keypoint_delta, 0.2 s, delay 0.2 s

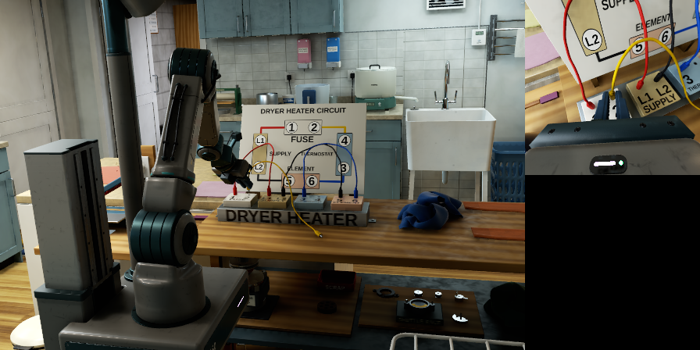R -72 450 1656, 41 69 60, 83 -1 -56, 11. Base. Camera 556, -1 25 97, 100 5 0

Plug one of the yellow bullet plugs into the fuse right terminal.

R501503500509501495491501506 B500500500
